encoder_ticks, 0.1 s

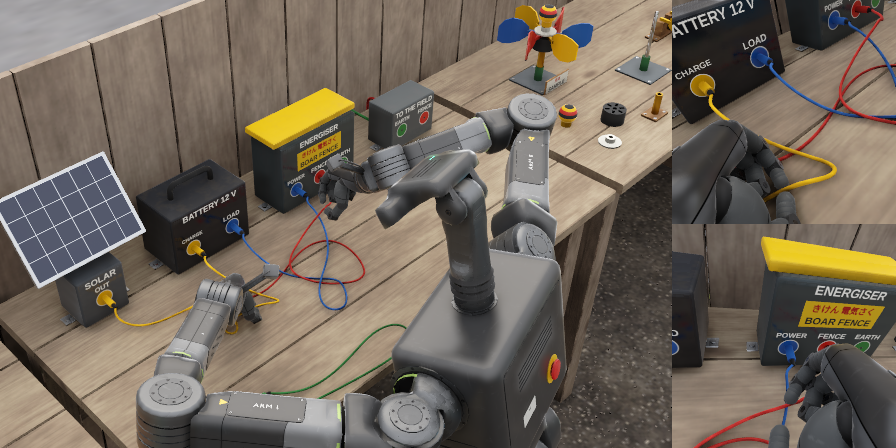R joints 140 71 -120 132 -124 77 -63, 501 -293 94, 33 26 -90, 72 -69 6, 10, tips 18 29 107, 17 66 108, 6 43 74, -10 40 66, -21 39 59. L joints 108 30 -104 101 84 -31 46, 516 -50 4, -20 -38 -90, -80 60 -7, 0, tips 18 -37 107, 19 -55 108, 6 -43 74, -10 -41 66, -21 -39 59. Torso joints 155. Base. Camera -244 975 1236, 38 -68 -63, -87 -49 0
3636,2854,686,3554,642,2919,1328,10,18,29,107,17,66,108,6,43,74,-10,40,66,-21,39,59,3273,2390,867,3202,3009,1692,2574,0,18,-37,107,19,-55,108,6,-43,74,-10,-41,66,-21,-39,59,155,0,0,2048

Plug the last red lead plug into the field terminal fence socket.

3636,2854,686,3554,642,2919,1328,11,18,28,106,17,65,108,6,43,74,-10,40,66,-21,40,59,3274,2390,868,3200,3012,1691,2571,0,18,-40,107,20,-50,107,6,-44,75,-10,-41,66,-21,-39,60,155,0,0,2048
